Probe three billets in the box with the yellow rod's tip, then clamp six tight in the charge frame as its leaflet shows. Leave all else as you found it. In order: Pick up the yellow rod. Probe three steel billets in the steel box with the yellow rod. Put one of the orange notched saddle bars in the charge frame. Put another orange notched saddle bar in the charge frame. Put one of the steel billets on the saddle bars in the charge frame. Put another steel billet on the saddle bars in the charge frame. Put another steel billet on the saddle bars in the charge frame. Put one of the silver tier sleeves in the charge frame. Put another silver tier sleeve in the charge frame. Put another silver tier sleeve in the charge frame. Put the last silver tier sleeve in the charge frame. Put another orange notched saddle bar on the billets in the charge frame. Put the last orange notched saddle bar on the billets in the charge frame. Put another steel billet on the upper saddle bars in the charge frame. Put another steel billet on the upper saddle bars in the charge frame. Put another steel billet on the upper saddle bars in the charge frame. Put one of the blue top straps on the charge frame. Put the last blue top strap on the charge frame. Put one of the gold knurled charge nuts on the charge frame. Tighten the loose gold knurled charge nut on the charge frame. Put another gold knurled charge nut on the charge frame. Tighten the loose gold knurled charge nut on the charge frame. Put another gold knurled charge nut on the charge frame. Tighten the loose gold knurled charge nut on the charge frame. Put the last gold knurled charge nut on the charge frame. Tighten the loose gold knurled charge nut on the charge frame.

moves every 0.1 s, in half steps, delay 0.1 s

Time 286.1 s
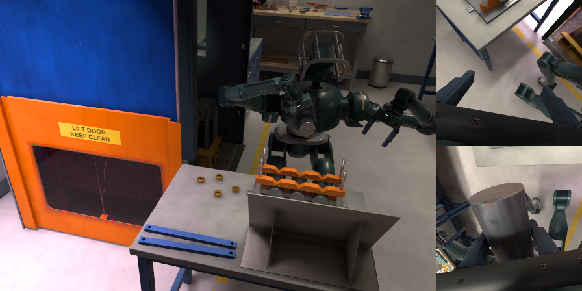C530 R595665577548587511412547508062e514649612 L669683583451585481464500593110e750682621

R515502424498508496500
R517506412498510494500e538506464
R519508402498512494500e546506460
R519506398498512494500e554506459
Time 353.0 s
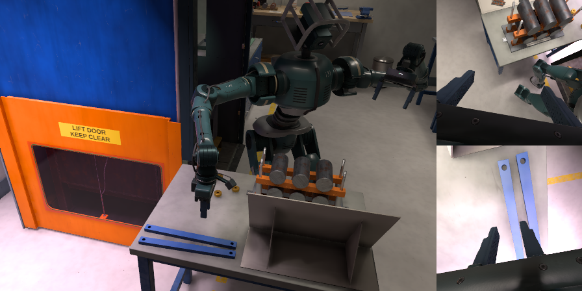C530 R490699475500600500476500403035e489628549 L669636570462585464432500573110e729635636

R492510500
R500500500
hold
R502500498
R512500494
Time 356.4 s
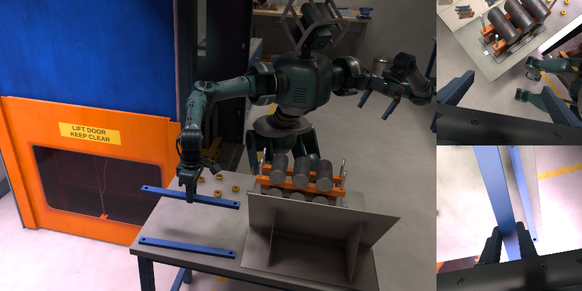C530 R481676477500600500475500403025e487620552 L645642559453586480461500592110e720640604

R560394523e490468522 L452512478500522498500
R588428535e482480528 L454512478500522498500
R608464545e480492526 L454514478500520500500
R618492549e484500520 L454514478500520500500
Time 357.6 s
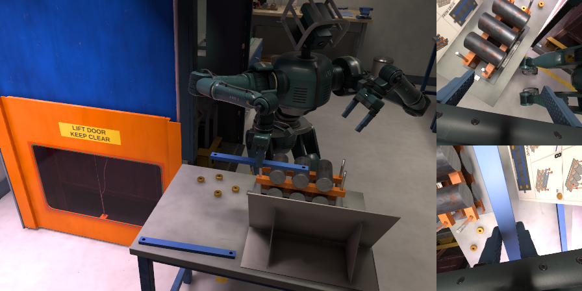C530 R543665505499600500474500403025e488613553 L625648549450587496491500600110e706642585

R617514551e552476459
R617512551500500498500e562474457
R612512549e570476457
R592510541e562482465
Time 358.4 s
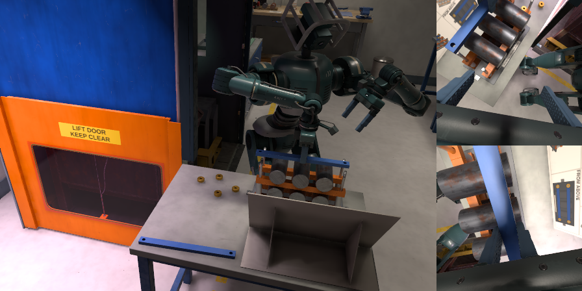C530 R579671521500600500475500403025e507606541 L625648549450587495490500600110e706642585

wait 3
L500498502
R502494502
hold
L500500502
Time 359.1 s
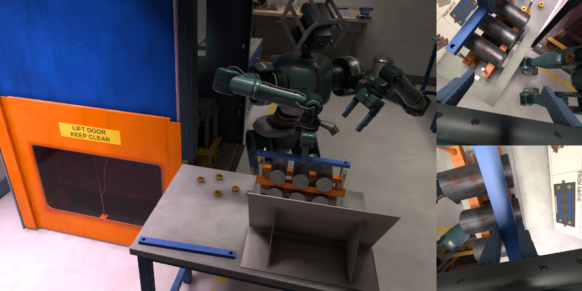C530 R579671521500600500475500403025e507606541 L625647549450587495490500600110e706642585

hold
hold
R504506498500500502500
R508516496500500504500
R506516498
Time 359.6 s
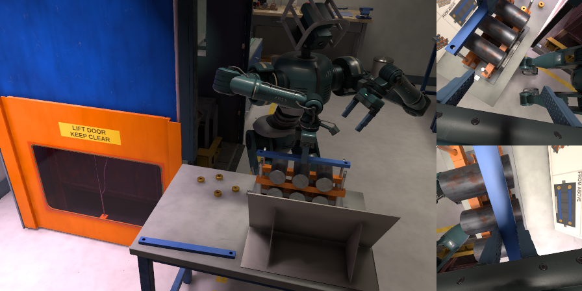C530 R580673521499600501475500403025e509607540 L625647549450587495490500600110e706642585

R504510500
R500510502
R500510502
R500504500
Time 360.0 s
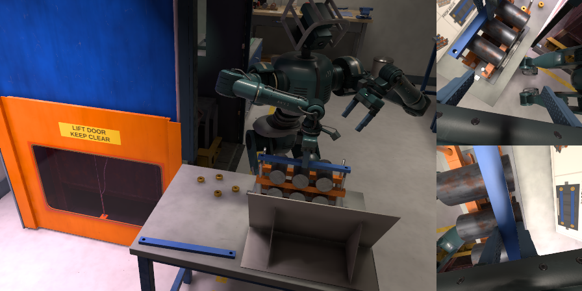C530 R581677520499600500475500403025e510608539 L625648549450587495490500600110e706642585

R500498500
hold
hold
R500506502
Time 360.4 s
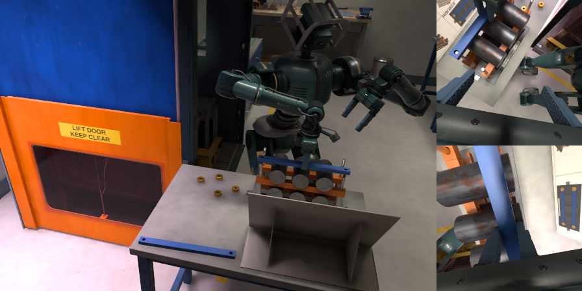C530 R581678520499600500475500403025e510608539 L625648549450587495490500600110e706642585

R500518502
R500520502
R500518500500500500513
hold
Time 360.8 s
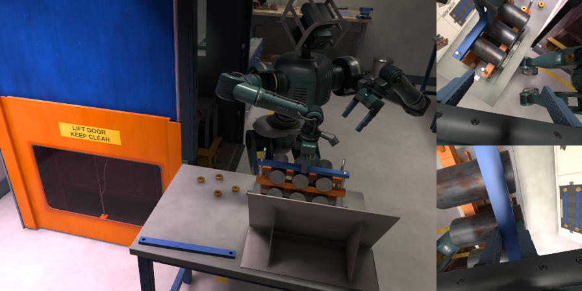C530 R581682520499600500475500403029e510610538 L625647549450587495490500600110e706642585

hold
R498502500
hold
hold
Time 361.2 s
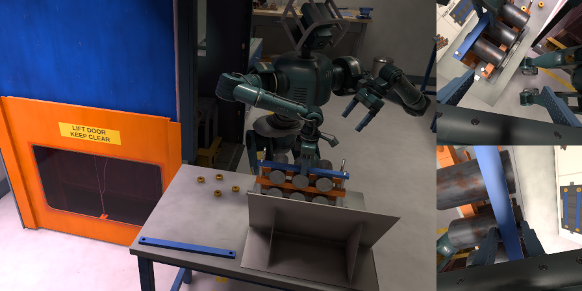C530 R581682520499600500475500403038e510611538 L625648549450587495490500600110e706642585

hold
R500466500e500476508
R502432500e498466512
R502422500
R500438500
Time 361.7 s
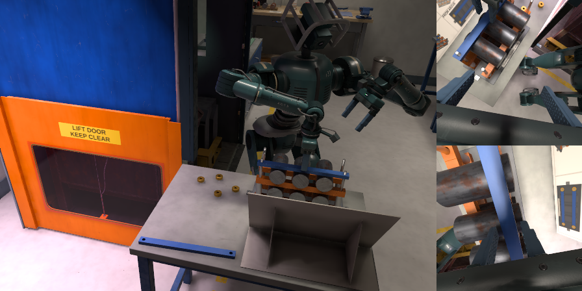C530 R581673521499600500475500403038e510606540 L625647549450587495490500600110e706642585

R500464498
hold
hold
R500500500
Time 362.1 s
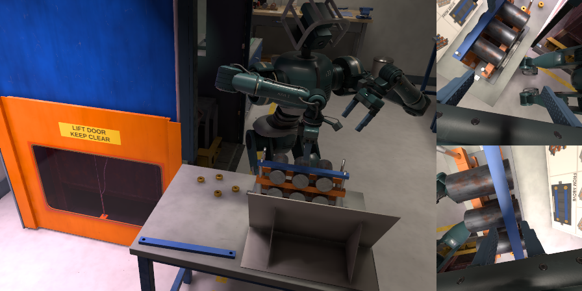C530 R581667520499600500475500403038e509604541 L625648549450587495490500600110e706642585

hold
B499500501
B499498503
B499497505
B499495508
B498494510
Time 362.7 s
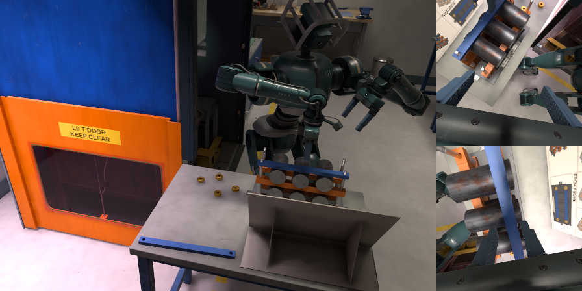C530 R581667520499600500476500403038e510604539 L625647549450587495489500599110e705642587

B498493512
B498492513
B497491514
B497490516
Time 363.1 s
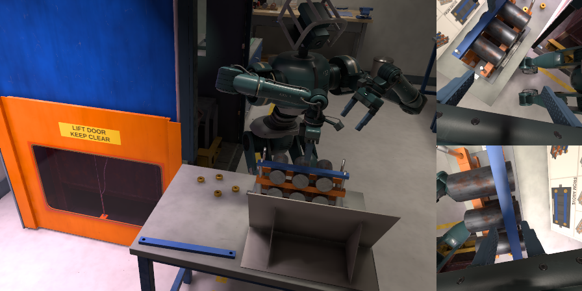C530 R582667520499600500479500402038e510604536 L625647551451587493486500599110e703642591

B497490516
B497490517
B497490517
B497490516
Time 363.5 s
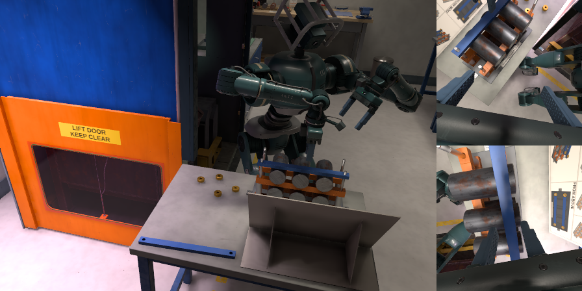C530 R583667519499600500484500401038e510604532 L624648552451587491481500598110e701642597

B497491515
B498491515
B498492514
B498492512
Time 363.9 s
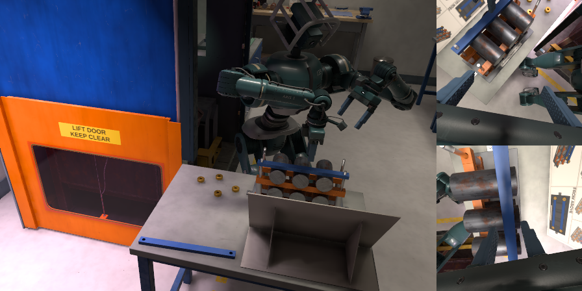C530 R584667519499600500488500401038e511604529 L624647553451587489477500597110e699642600

B498494510
B498495509
B499496507
hold
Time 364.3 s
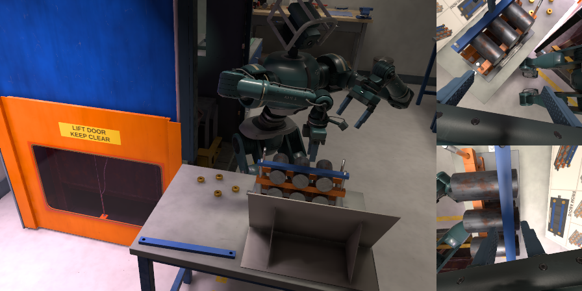C530 R585667519499600500491500400038e511604526 L624647554452587487474500596110e697642604

B500499501
hold
hold
hold
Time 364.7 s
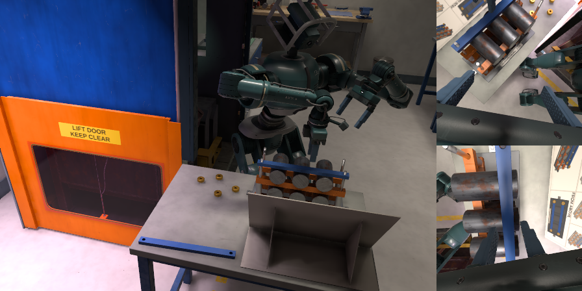C530 R585667519499600500492500400038e511604526 L624647554452587487473500596110e697642604

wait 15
R462498480500502500497
R424498457
R399496443500504500500
R393496441e416526533
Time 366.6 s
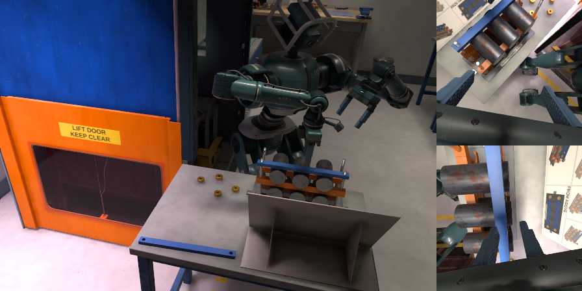C530 R575667513499600500491500400035e500608529 L624647554452587487473500596110e697642604

R389496439500504500500e424524537
R387496437500504500500e430526539
R387496439498504500500
R387496439498504502500
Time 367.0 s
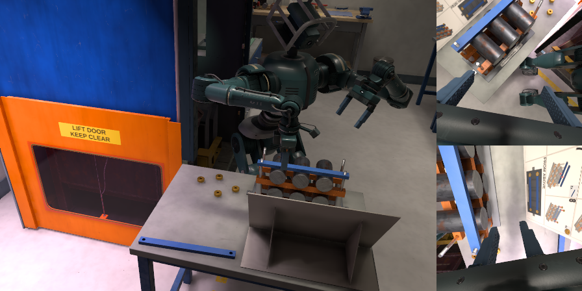C530 R551666500500600501488501401035e484614537 L624648554452587487473500596110e697642604

R385496437500504502500
R389500437500504502500
R389508437
R389518439498504502500e484512514
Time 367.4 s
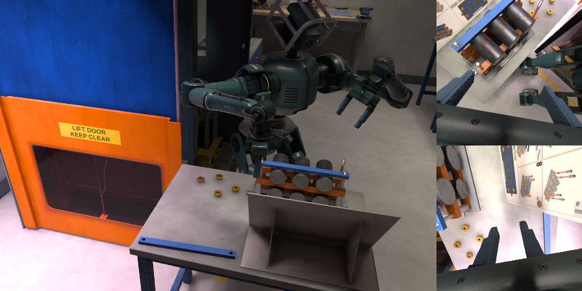C530 R528665486500600501485501401035e477620542 L624647554452587487473500596110e697642604

R395538443e490510508
R401556445498504500500e496510502
R408576451e502518492
R418586455500502502500e510514488
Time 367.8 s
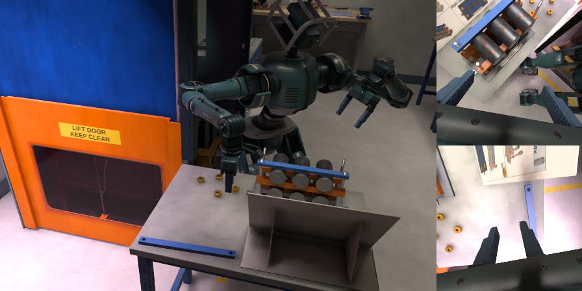C530 R506674474501600500483500401035e476623543 L624648554452587487473500596110e697642604

R426594459498502502500e516516478
R432594461498502502500e520526476
R444582467
R460562476498502500500
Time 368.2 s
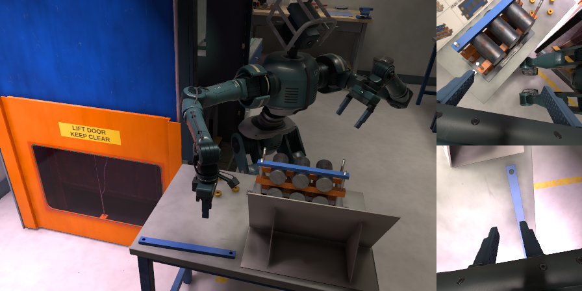C530 R490694466500600501482501402035e480627538 L624647554452587487473500596110e697642604

R480532484
R494512494
hold
hold
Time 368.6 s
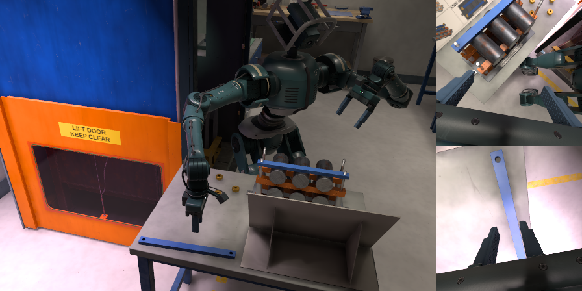C530 R487700463500600500481500402035e482629537 L624647554452587487473500596110e697642604

hold
hold
R500500498
hold
hold
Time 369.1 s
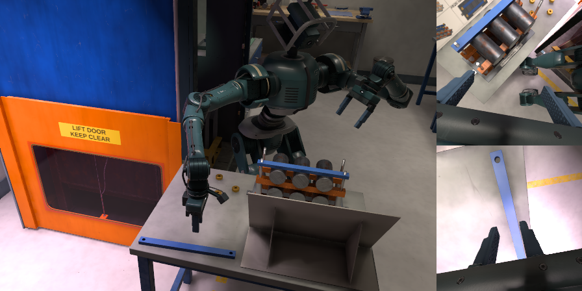C530 R487700463500600500481500402035e482629536 L624647554452587487473500596110e697642604

hold
R516502494
R530502488
R524500490
R508500496
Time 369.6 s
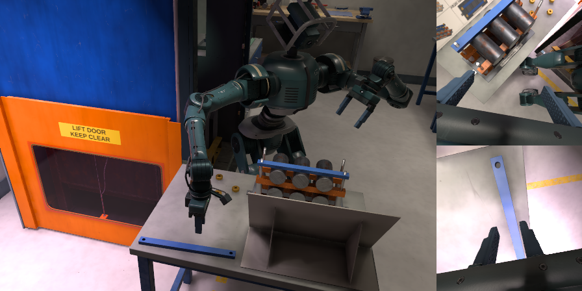C530 R490700461500600500481500402035e484629535 L624647554452587487473500596110e697642604

hold
hold
R480526504
R458554508
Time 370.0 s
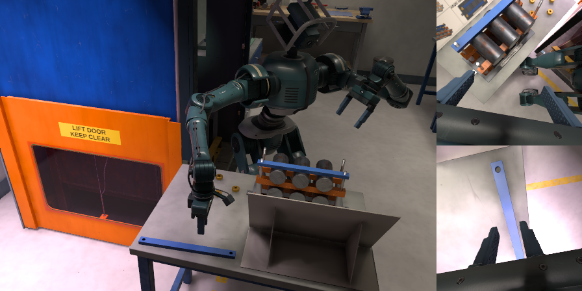C530 R490701461500600500481500402035e484630535 L624647554452587487473500596110e697642604

R446572511
R448576511
R464576508
R484574504
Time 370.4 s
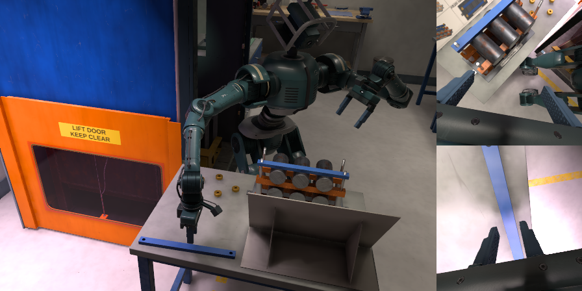C530 R480716463500600500481500402035e486637534 L624647554452587487473500596110e697642604

R498558500
R500538500500498502465
R500516500
R500508500
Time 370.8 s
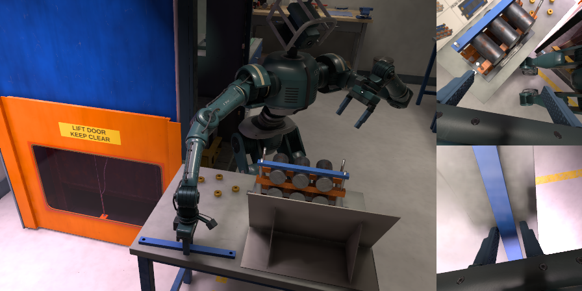C530 R479726463500600500481500402030e489642532 L624647555452587487473500596110e697642604

hold
R500508500500500500500
hold
hold
R492488506 L500500496500502500500
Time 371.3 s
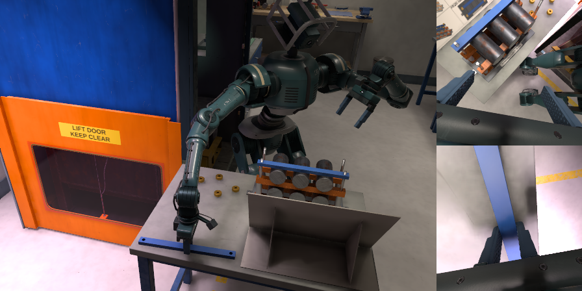C530 R479726463500600500481500402025e489642532 L624647555452587487473500596110e697642604

R486466514e468466518 L500500494500504500500
R482434538 L500500494500506500500
R489414564 L502498498500506500500
R499406586 L502500496500506500500
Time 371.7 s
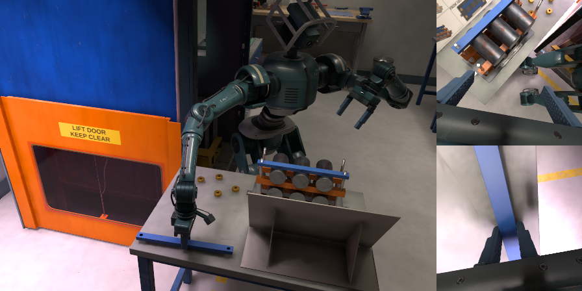C530 R476718469499600500482500402025e477633542 L624648553451587488476500597110e696642603

R513408596 L500500494500506500500
R527408600 L502502494500506500500
R539412596 L502500494498508500500
R559416585500502498500 L502500494498508500500
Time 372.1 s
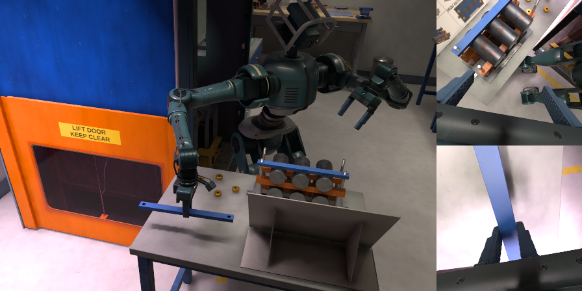C530 R479701490499600500481500402025e461635565 L624648552451587491481500598110e695642602

R579424571e486518542 L502500494500506500500
R601428557e496514514 L502502494500506500500
R612434549500500498500 L502502494500506500500
R614438545500502498500 L502500494500504500500
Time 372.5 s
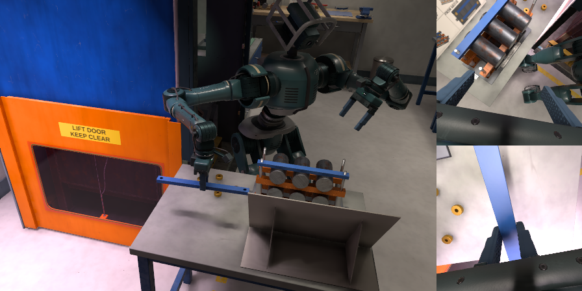C530 R496686504500600500480500402025e459637570 L624648550451587493486500599110e694642601

R616440545 L502500496500504500500
R618442545 L502500498500504500500
R620448545500500500500 L502500496500504500500
R622456547 L500500496
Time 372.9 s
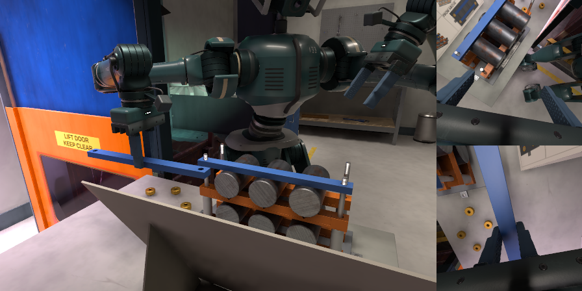C518 R465552387500600500455500411025e421509445 L575524395451587507514500599110e654518427

R632466517501500498500 L500500498500502500500
R634478517501502498500
R634486519e549452399
R636494518e563446396
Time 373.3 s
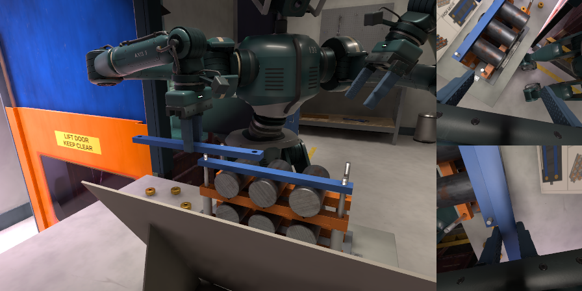C518 R492547391500600500453500412025e429501426 L575524394451587508515500599110e654518426

R634498519500500500500
R634500519 L500500500
R630500518500500498500
R609498515
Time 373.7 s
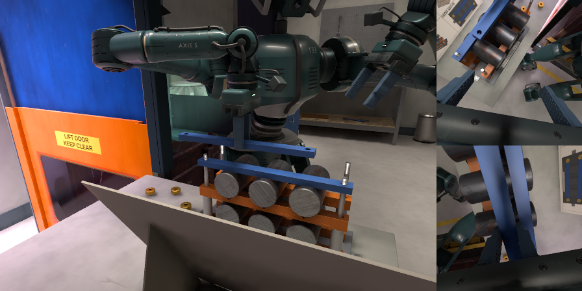C518 R519548395499600500452500412025e448492404 L575524394451587508515500599110e654518426

R581496511500500498500e571480452
R545496507e541486475
R517496504e517492492
Re502498500
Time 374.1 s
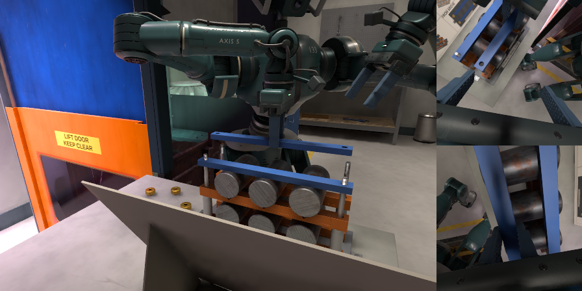C518 R533548397499600500452499412025e458489398 L575524394451587508515500599110e654518426

hold
R504496499
R509504496502502501500
R513512493503502503500
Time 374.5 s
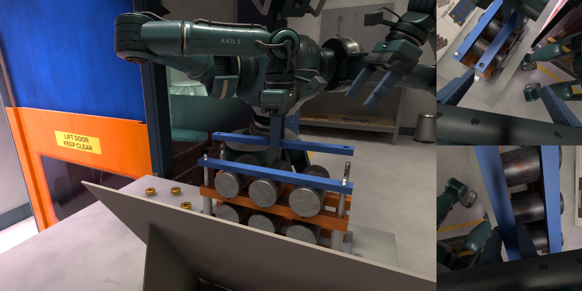C518 R534548397500600500452500412025e458489398 L575524394451587508515500599110e654518426

R509514496
R504510499
R500510502
R498510500
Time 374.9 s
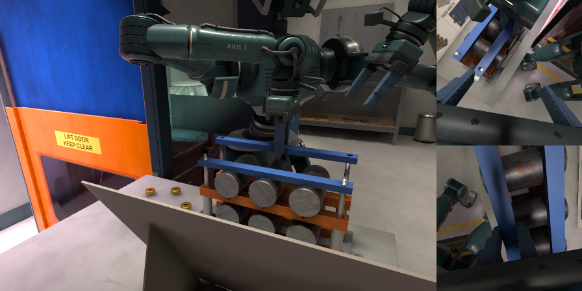C518 R535552396499600501451500413025e461491396 L575524394451587508515500599110e654518426

R499510502
hold
hold
R500496500
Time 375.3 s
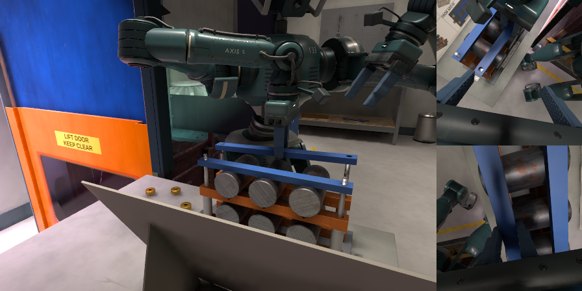C518 R535554396500600500451500413025e460492396 L575524394451587508515500599110e654518426

R500494500
R500482500504498509500
R499472502505496513500
R500476502
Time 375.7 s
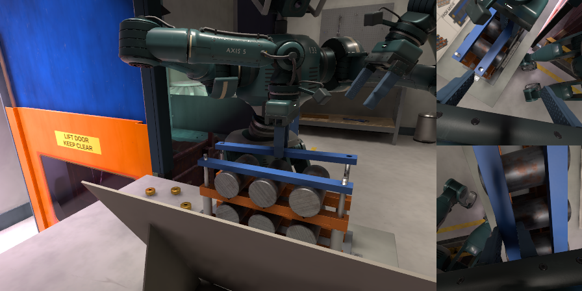C518 R535552396496600502452500412025e463490395 L575524394451587508515500599110e654518426

hold
hold
R500494500
hold
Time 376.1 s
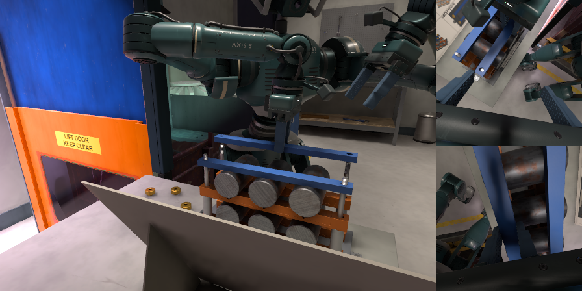C518 R535551396494600503453499412025e463490395 L575524394451587508515500599110e654518426

R500494500500502500500
hold
R500500500500502498500
R500504500
R498504500e498500500
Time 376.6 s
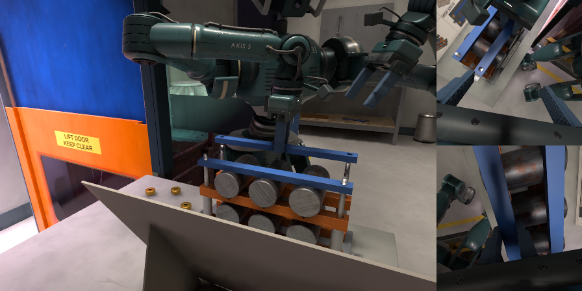C518 R535552396495600502451500413025e463490395 L575524394451587508515500599110e654518426

R500500498e500496500
Re502492501
R500496500500500502500
R500496502
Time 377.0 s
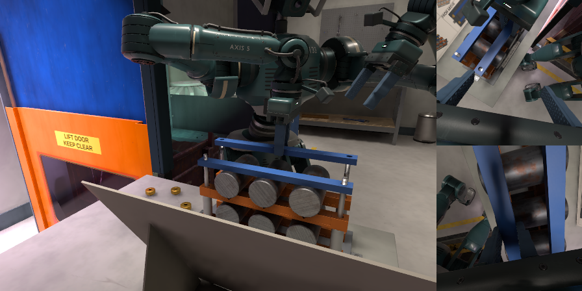C518 R535552396495600502451500413025e463490395 L575524394451587508515500599110e654518426

hold
R501498504
R501498506
R501498504
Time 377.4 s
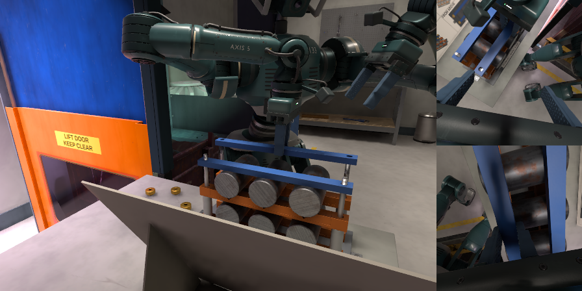C518 R535553396495600502451499413025e463490395 L575524394451587508515500599110e654518426

hold
R500496498
hold
R500500498
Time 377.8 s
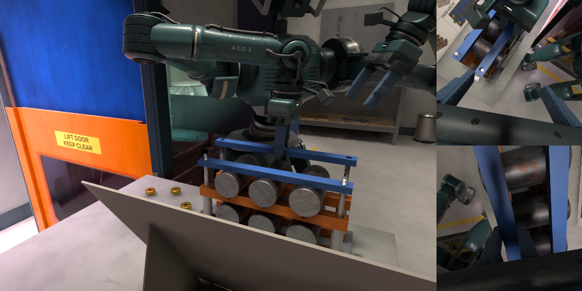C518 R535553396495600502452499413025e463490395 L575524394451587508515500599110e654518426

R500502500
hold
hold
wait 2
R500506500
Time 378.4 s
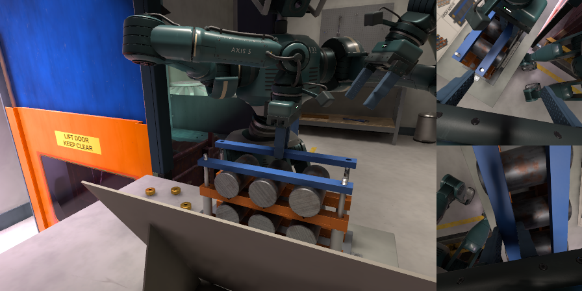C518 R535554396495600502452500413025e463491395 L575524394451587508515500599110e654518426

R500518500
R499520502
R499518502500500500513
R500510500
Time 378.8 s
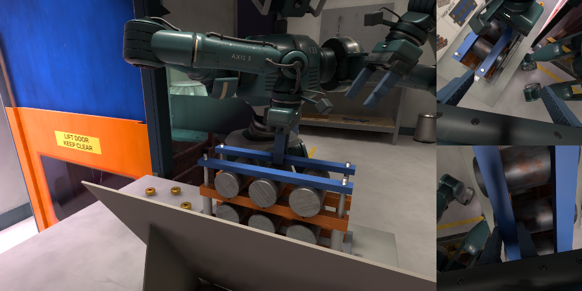C518 R535559396495600502452499412027e463493394 L575524394451587508515500599110e654518426

hold
hold
hold
hold
R502466500
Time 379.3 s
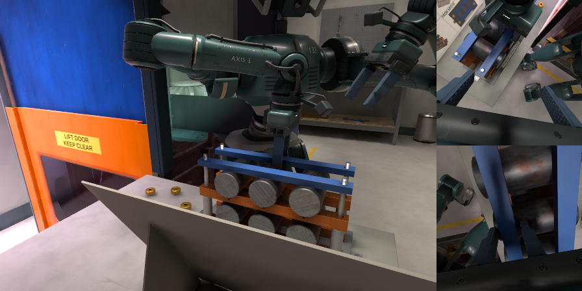C518 R535559396495600502452499412038e463493394 L575524394451587508515500599110e654518426

R504432499
R504422499
R500438500
R500464498e499478506
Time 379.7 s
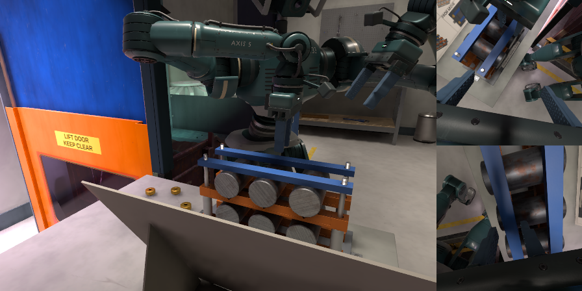C518 R536546396495600502452499412038e463487396 L575524395451587508515500599110e654518426

hold
hold
hold
hold
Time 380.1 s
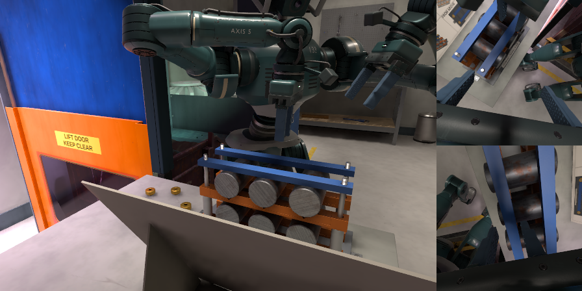C518 R536544396495600502452499413038e463486396 L575524394451587508515500599110e654518426

hold
B499503495
B499508485
B498513473
B497518463
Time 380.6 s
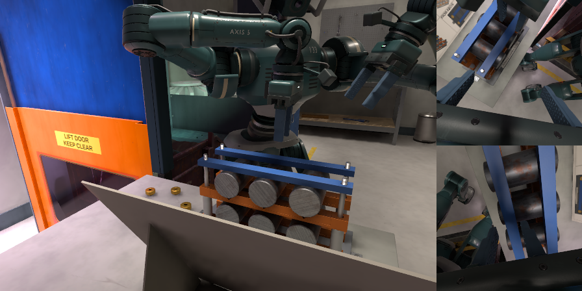C518 R535544397495600502449499414038e462486401 L574524395451587509518500598110e654518423

B496523454
R500498502 B496528445
B496532437
B496534432
